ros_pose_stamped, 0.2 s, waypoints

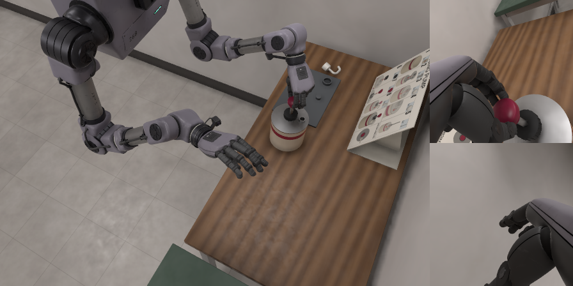R 524 -238 465, 83 -30 -46, 49 0 87, 96, tips 15 -12 123, 26 105 124, 5 106 125, -16 106 122, -40 102 103. L 494 181 246, 0 0 -100, -70 71 0, 32, tips 15 -24 124, 23 -71 125, 5 -71 125, -12 -43 56, -28 -40 51. Base. Camera 689 -601 1240, -30 43 -85, 87 48 -7
right_pose: {position: {x: 0.5243, y: -0.2377, z: 0.4647}, orientation: {x: 0.656, y: 0.550, z: 0.262, w: 0.447}}
right_gripper: {position: 0.0960}
right_thumb: {thumb_x: 0.0150, thumb_y: -0.0121, thumb_z: 0.1231}
right_index: {index_x: 0.0259, index_y: 0.1054, index_z: 0.1244}
right_middle: {middle_x: 0.0050, middle_y: 0.1063, middle_z: 0.1253}
right_ring: {ring_x: -0.0161, ring_y: 0.1062, ring_z: 0.1217}
right_little: {little_x: -0.0397, little_y: 0.1020, little_z: 0.1032}
left_pose: {position: {x: 0.4944, y: 0.1810, z: 0.2460}, orientation: {x: 0.381, y: -0.925, z: -0.001, w: 0.002}}
left_gripper: {position: 0.0318}
left_thumb: {thumb_x: 0.0153, thumb_y: -0.0239, thumb_z: 0.1239}
left_index: {index_x: 0.0226, index_y: -0.0705, index_z: 0.1251}
left_middle: {middle_x: 0.0050, middle_y: -0.0708, middle_z: 0.1248}
left_ring: {ring_x: -0.0118, ring_y: -0.0429, ring_z: 0.0558}
left_little: {little_x: -0.0277, little_y: -0.0401, little_z: 0.0512}
base: {forward: 0.0000, left: 0.0000, turn_left: 0.000}

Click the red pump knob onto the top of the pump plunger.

right_pose: {position: {x: 0.5245, y: -0.2381, z: 0.4644}, orientation: {x: 0.656, y: 0.549, z: 0.262, w: 0.447}}
left_pose: {position: {x: 0.4948, y: 0.1808, z: 0.2402}, orientation: {x: 0.385, y: -0.923, z: 0.000, w: 0.001}}
left_gripper: {position: 0.0171}
left_thumb: {thumb_x: 0.0205, thumb_y: -0.0626, thumb_z: 0.1070}
left_index: {index_x: 0.0206, index_y: -0.0487, index_z: 0.1180}
left_middle: {middle_x: 0.0050, middle_y: -0.0510, middle_z: 0.1168}
left_ring: {ring_x: -0.0116, ring_y: -0.0425, ring_z: 0.0561}
left_little: {little_x: -0.0276, little_y: -0.0402, little_z: 0.0512}
